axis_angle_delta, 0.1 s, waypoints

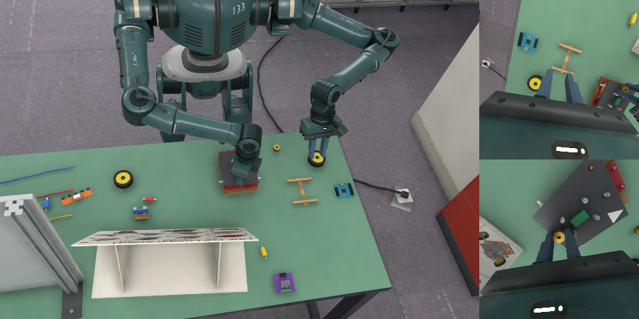R 452 47 71, 0 -1 -100, -86 51 0, 22. L 443 271 156, 31 4 -95, 9 -100 -1, 25. Base. Camera 1108 -184 1194, -53 17 -83, 17 98 9

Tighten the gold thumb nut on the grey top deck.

right position: 0.1 -0.1 0.0; rotation: 0.00 0.00 -1.00 31.2; gripper: 0.0
left position: 0.0 -0.1 0.0
base: 0.0 0.0 0.0
